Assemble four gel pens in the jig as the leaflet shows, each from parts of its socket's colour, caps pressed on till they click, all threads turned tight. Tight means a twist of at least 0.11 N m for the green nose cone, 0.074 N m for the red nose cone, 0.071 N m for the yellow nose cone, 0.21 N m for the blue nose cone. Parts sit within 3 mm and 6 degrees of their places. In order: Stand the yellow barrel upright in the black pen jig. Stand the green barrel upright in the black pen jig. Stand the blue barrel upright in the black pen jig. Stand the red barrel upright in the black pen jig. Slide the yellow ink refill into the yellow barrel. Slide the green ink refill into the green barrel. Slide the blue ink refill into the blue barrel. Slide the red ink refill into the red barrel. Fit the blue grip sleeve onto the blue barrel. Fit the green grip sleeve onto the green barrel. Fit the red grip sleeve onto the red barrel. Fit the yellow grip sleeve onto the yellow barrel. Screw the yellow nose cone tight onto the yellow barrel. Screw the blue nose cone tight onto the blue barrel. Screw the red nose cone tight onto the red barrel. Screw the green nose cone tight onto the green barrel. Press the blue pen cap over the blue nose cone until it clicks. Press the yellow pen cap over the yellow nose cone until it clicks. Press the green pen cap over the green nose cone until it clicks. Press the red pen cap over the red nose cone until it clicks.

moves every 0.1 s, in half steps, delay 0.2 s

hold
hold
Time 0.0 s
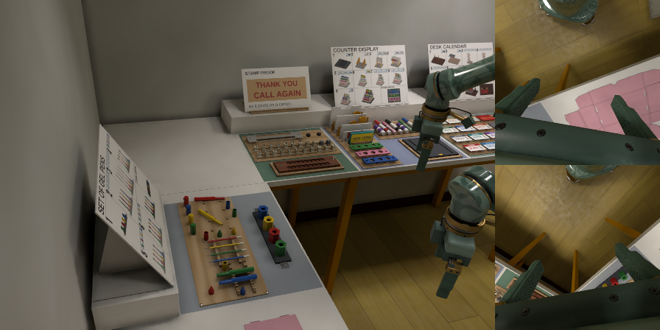C532 R628645494499600500465500406110e695571513 L608661401500600500465500406110e669598362

Le490500484
hold
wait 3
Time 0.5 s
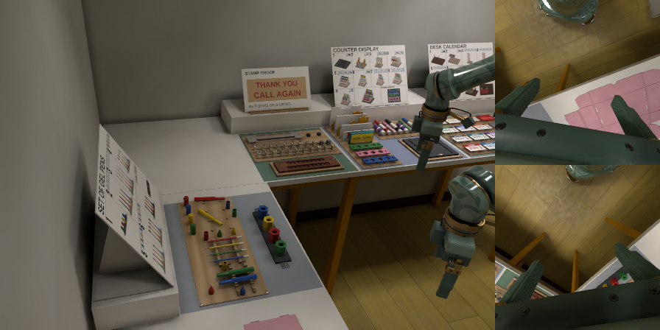C532 R628645494499600500465500407110e695571513 L608662401499600500465500406110e668598360

hold
B502497504
B505493510
B508488518
R499500504 B512484525
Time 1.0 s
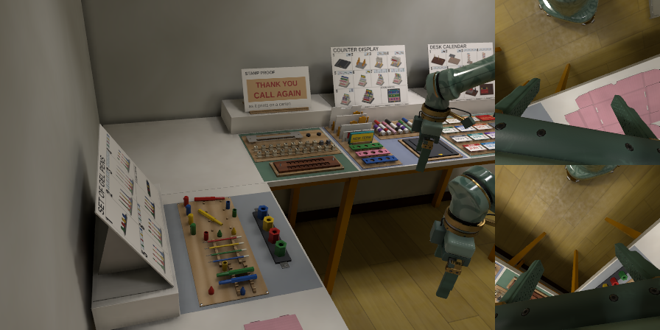C532 R627645494499600500465500406110e695571513 L608661401500600500465500406110e668598361

B515479532
R500500502 B518475538
B521471544
B524468549
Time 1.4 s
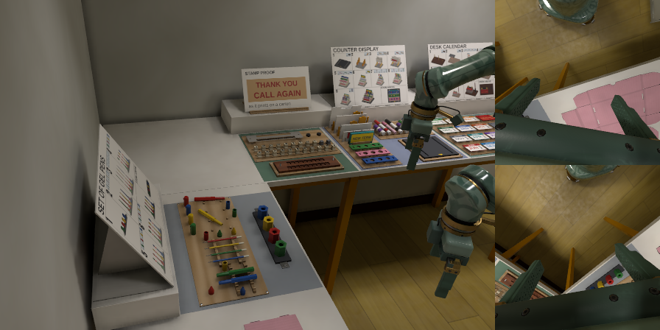C532 R619645496499600500471500404110e685571520 L606661402500600500472500404110e669598365

B527465553
B529462557
B530460561
B531459564
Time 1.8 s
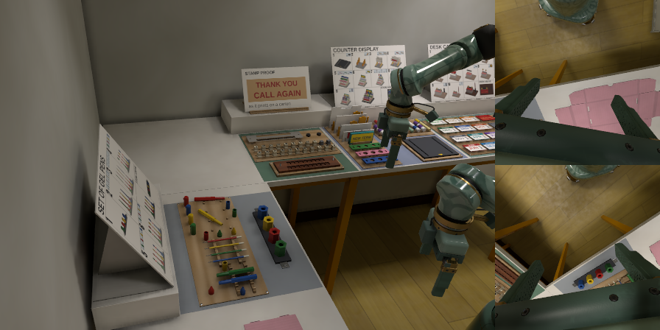C532 R603645498499600500485500401110e664571531 L603661403499600500485500401110e669598375

B533457566
B533457566
B533457566
B533457566
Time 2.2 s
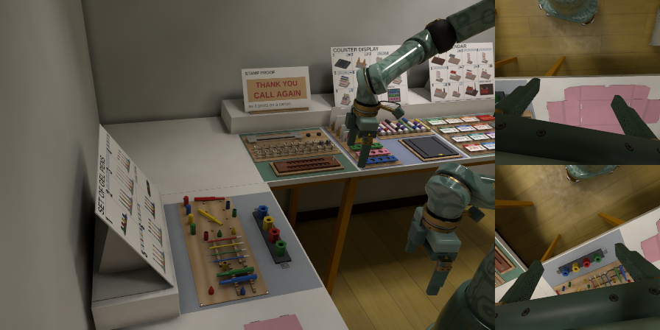C532 R580645497499600500503500400110e635571540 L598661404500600500504500400110e668598389

B532458565
B531460562
B529462558
B527464555
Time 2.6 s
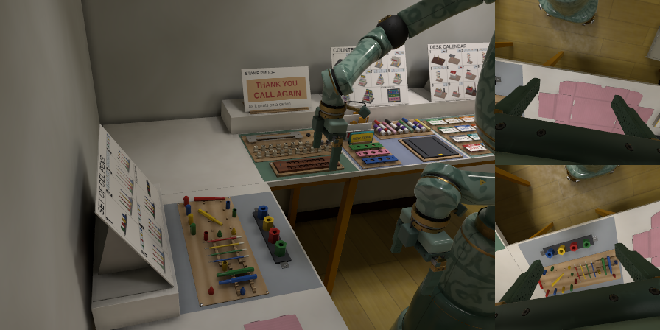C532 R557645491499600500522500403110e603571544 L592661403500600500523500403110e665598402

B525467550
B522470545
B519474539
B516478533
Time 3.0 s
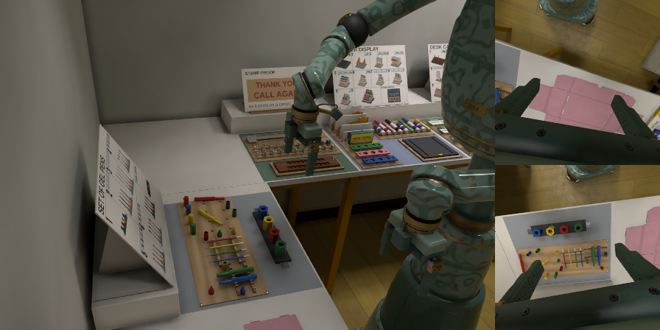C532 R539645483499600500538500407110e575571543 L588661402500600500538500408110e659598412

L504498499 B513482527
B509487520
B506492512
hold
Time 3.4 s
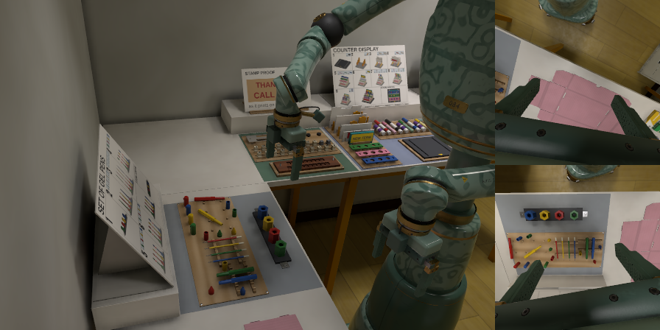C532 R528645477500600500547500412110e559571540 L585661401500600500547500412110e655598418

hold
hold
hold
R494498499498500502500
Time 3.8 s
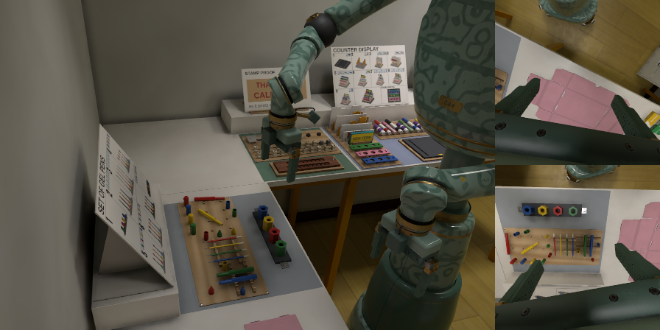C532 R526645475499600500549500413110e555571539 L585661400500600500549500413110e654598420

R486496496497500506500
R479494491495502509500
R472490486492502513500e491488503
R462486482487500516500e489484506
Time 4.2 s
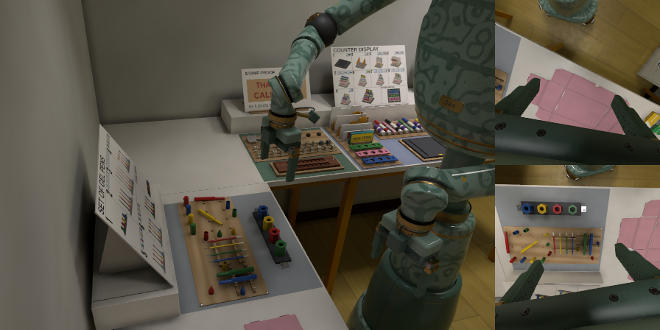C532 R525645475498600499549500413110e555571539 L585661401500600500549500413110e654598420

R453480479485500520500e489482508
R445476476482500524500e489482508
R438466470479498529500e488480510
R434458466477496531500e488478512
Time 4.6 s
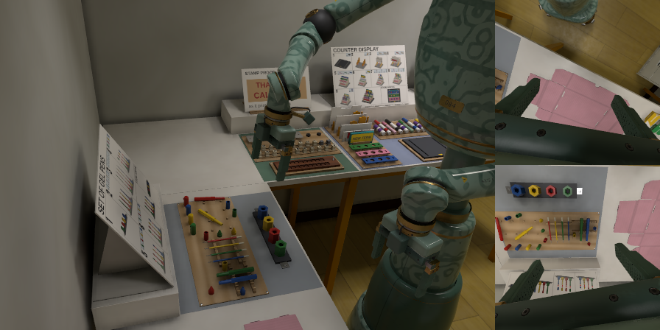C532 R517642471487599491548498412110e553568540 L585661400500600500549500413110e654598420

R431448461473492534500e486474512
R432440457470488536500e486472514
R432428455468484540500e485470516
R438418452468478540500e485468516
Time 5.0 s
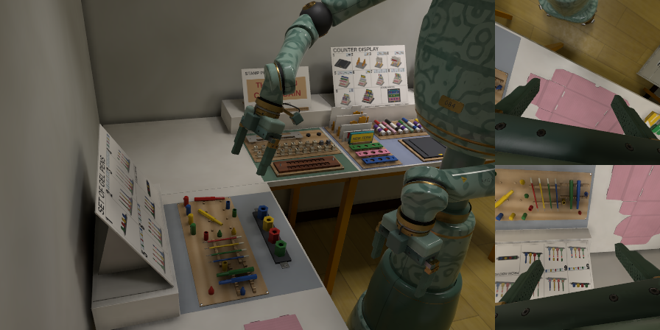C532 R504634464467591474552495414110e550563542 L585661400500600500549500413110e654598420

R449408450467472542500e487466518
R463400448465466541500e487466520
R479394450466460539500e489464523
R497392453468454540500e489462521
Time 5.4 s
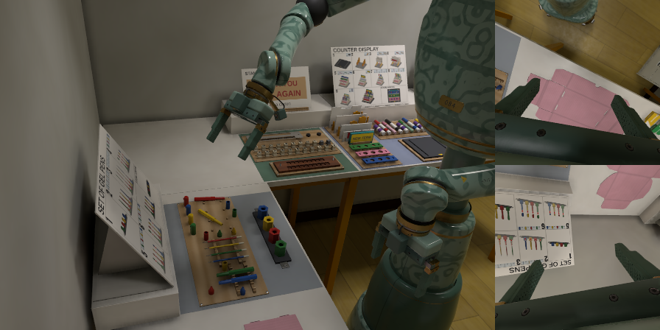C532 R491617454450570449566493425110e547557544 L585661400500600500549500413110e654598420

R517390456472450540500e491460521
R538394461476442539500
R555396470480436539500
R568402480486430540500e491454517
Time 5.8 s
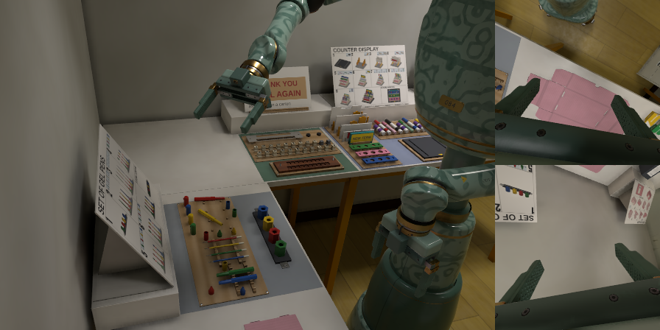C532 R490595444455542421587500450110e545548549 L585661400500600500549500413110e654598420

R578414490496426542500e492452513
R580432504508426544500e493450509
R572450517516432543500e493450505
R560468531526436542500e494448501
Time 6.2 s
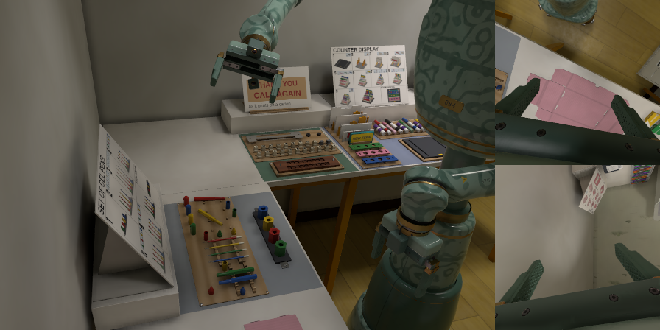C532 R503576440489525404597525495110e543539552 L585661400500600500549500413110e654598420

R544484545534442542500e496448501
R523494560541450538500e496448497
R503502571547460537500e498450500
R486502583551468536500e500450500
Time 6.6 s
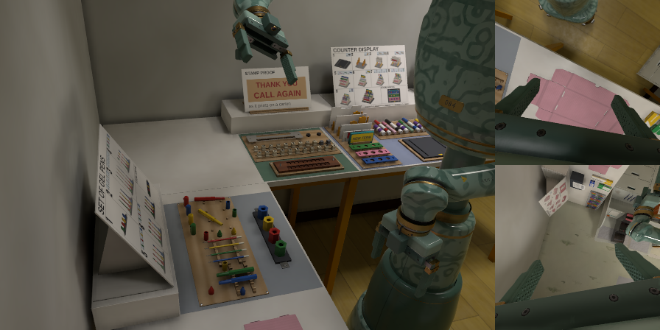C532 R515568446522543412576549542110e542528553 L585661400500600500549500413110e654598420

R472500591555476535500e502452500
R459492597556484533500e504450501
R451482600556492531500e506456503
R444474601554500530500e506460503
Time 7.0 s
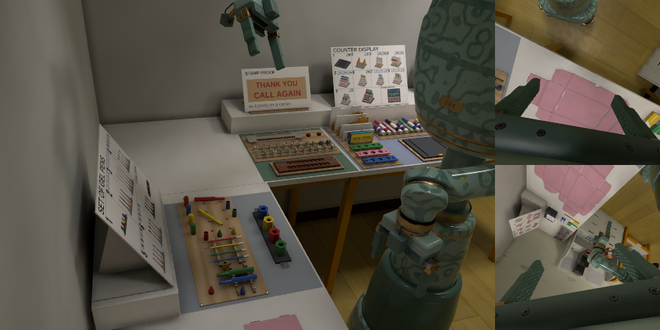C532 R513569463524575439550544575110e542518554 L585661400500600500549500413110e654598420

R443464599552508528500e508462503
R445456597548514528500e508464503
R450450592545516525500e510464503
R455446584539518524500e510466503
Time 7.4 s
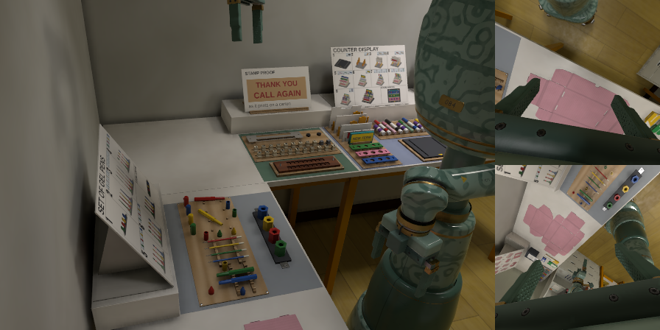C532 R502564483506596472542523588110e543510555 L585661400500600500549500413110e654598420

R462446575533520523500e508472503
R468446568529520521500e508476503
R475448561526520518500e506478501
R480454552522518515500e506482501
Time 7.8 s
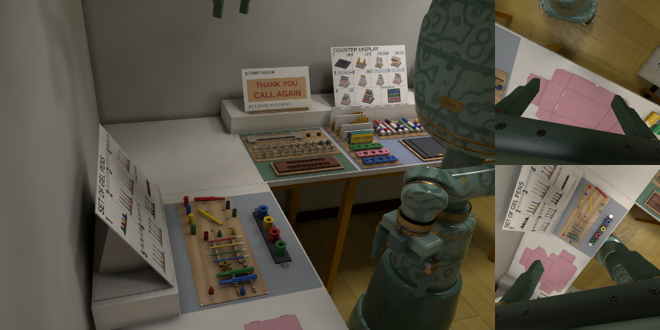C532 R492553501487599499551507586110e545503557 L585661400500600500549500413110e654598420

R484460542516516515500
R487466532512514512500
R492474523509510509500
R498484516507508505500
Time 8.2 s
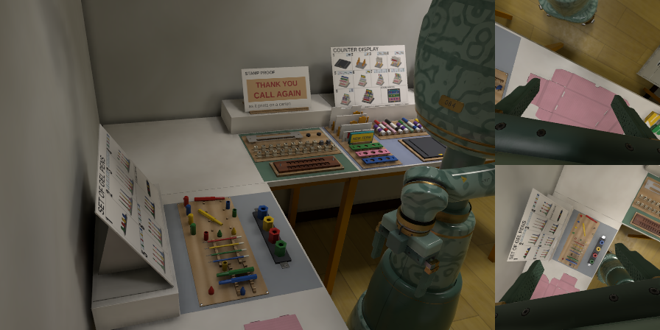C532 R488544512477596516562501579110e547500558 L585661400500600500549500413110e654598420

R499492508
R500496502
hold
hold
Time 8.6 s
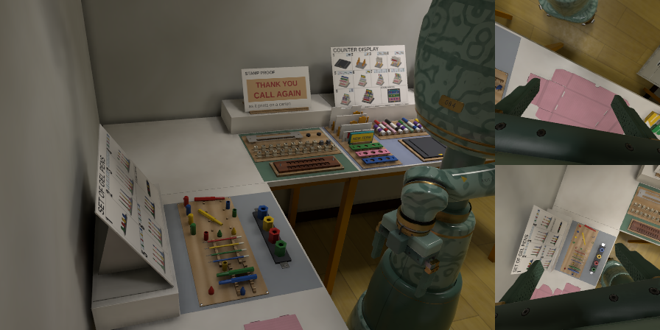C532 R486540516474594522566500575110e548497558 L585661400500600500549500413110e654598420

L497480506504508503470
L494458513507516505500
L489434523511528508500
L485416530515536508500
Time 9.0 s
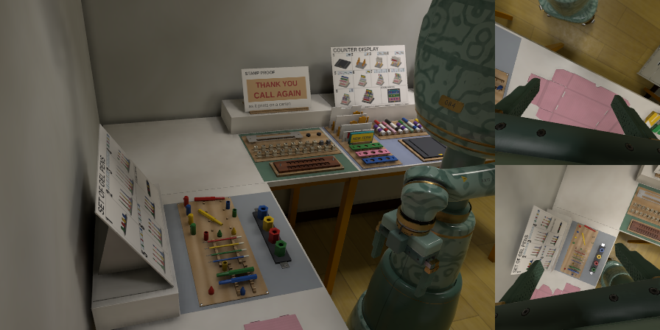C532 R486540516474594523566500575110e548497558 L584660401499600501547501412104e655598420

L483406534517540511500e487496508
L481404534514540512500e484496498
L481404532514540514500e481494491
L483402532514540516500e475492494
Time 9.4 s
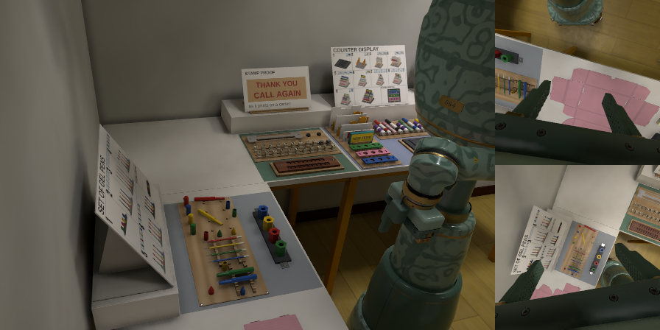C532 R486540516474594523566500575110e548497558 L582644406493599511525512404080e654598423

L483402532514538516500e474490486
L481402534513538518500e477488452
L481402532513538518500e481480408
L483404532513538520500e483470386
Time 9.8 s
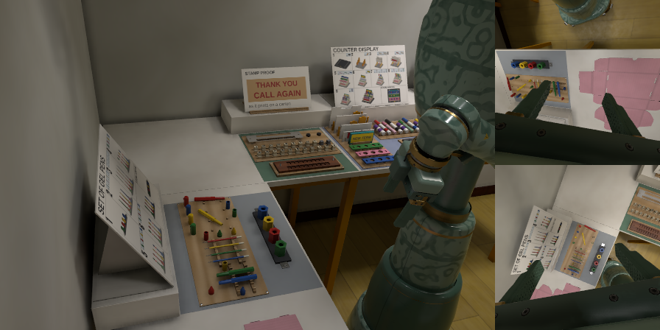C532 R486540516474594523566500575110e548497558 L578623413487597522496522403080e650597421

L485404530513538520500e478460388
L485402532513538522500e472452401
L485400532511538524500e468446414
L483400534511536524500e467448438
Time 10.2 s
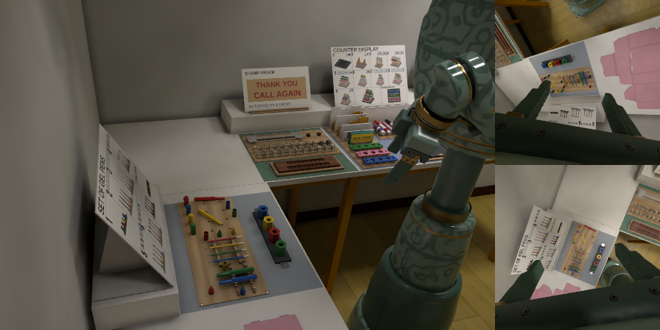C532 R486540516474594523566500575110e548497558 L574603420480592534466526410080e646591401

L483400534510534526500e463456466
L483400532510534528500e457464488
L483400532510534530500e456468499
L483402532508532529500e453468503
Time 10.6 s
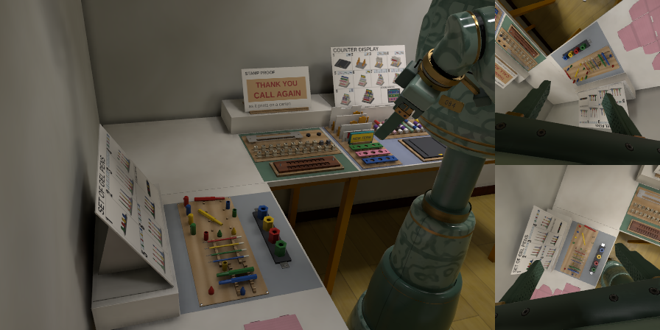C532 R486540516474594523566500575110e548497558 L570583426475585546440523424080e639581387

L483402532507532531500e452466509
L483404532505530531500e454466513
L486420526504524525500e461472514
L491444519503516519500
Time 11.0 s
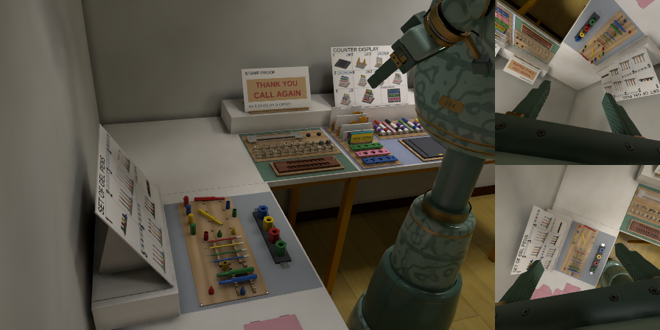C532 R486540516475594523566500575110e548497558 L566562433470577556419511442080e629574388

L497472510502508510500
hold
L502498498
hold
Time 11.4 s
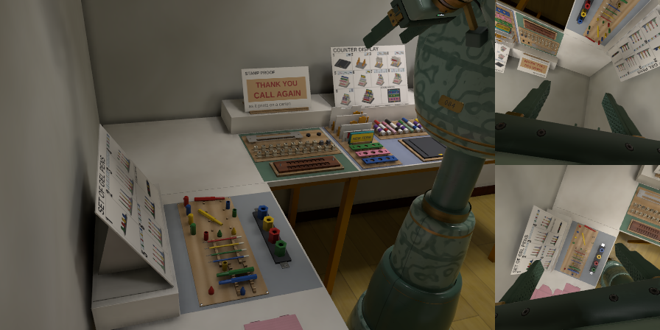C532 R486540516474594523566500575110e548497558 L564550437467571562412500453080e623569390

L502500500
R500504500e498512502 L502506502e506500487
R502512500e498520502 L500514500e511496465
R502522500e500528502 L500522498e513498453
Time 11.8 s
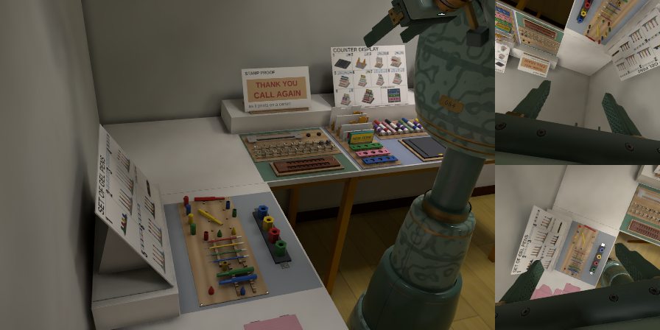C532 R486540516474594523566500575110e548497558 L564549437467571562412500453080e623569390

R502530500e500534502 L500530498e513506453
R500538500e500542502 L502538500e514514458
R500546500e500546502 L502546500e516520462
R500554500e498550502 L502554500e517526466
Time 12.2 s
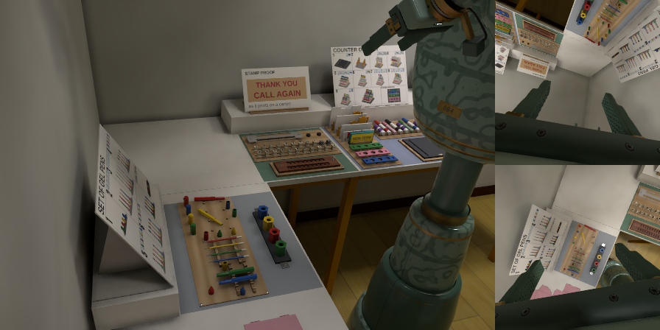C532 R486545516474594522566500575110e547503558 L564554437467571562412500453080e625569382

R502550500e500548502 L502548500e512526474
R502546500e500546502 L502544500e509528479
R502542500e500544502 L502542498e507528483
R502540500e500542500 L500540498e504528484
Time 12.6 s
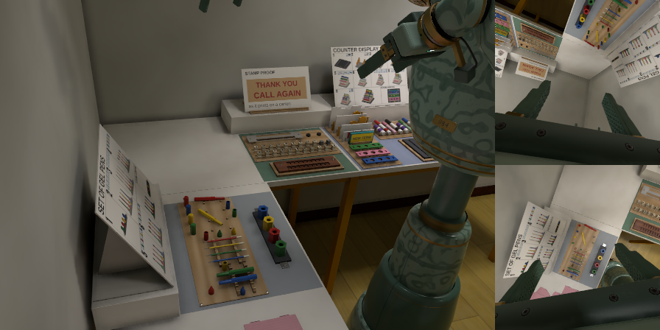C532 R486555516474594523566500575110e547513558 L564565437467571562412500453080e628574375

R500540500e500544500 L500540500e504528484
R500542500e500546502 L500542500e504530486
R500542500e500544502 L502542500e504530486
R502542500e500544502 L502542500e504530486
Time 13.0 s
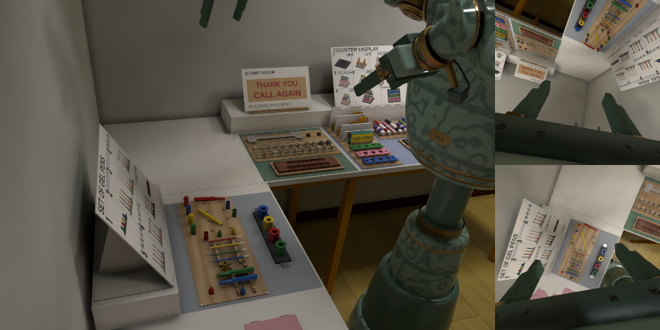C532 R486564516474594522566500575110e547522558 L564574437467571562412500453080e629580371

R502540500e500544502 L502542500e504530488
R502540500e500542502 L500540500e501530490
R500542500e500542502 L500540500e501530490
R500542500e500542502 L500540500e501530490
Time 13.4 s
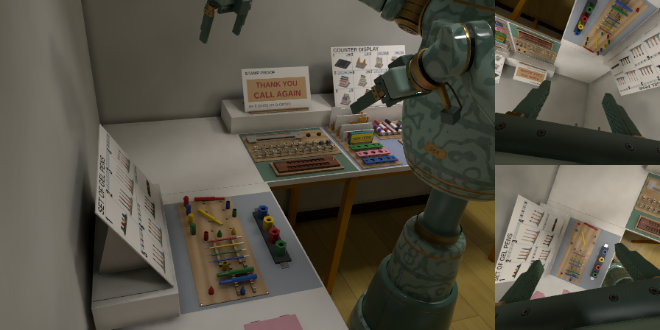C532 R486573516474594523566500575110e547532558 L564583437467571562412500453080e630586369

R500542500e498544502 L502542500e503532490
R502538500e498542502 L502540500e503530490
R502536500e500540502 L502538500e501528490
R502538500e500540502 L500538498e501530490
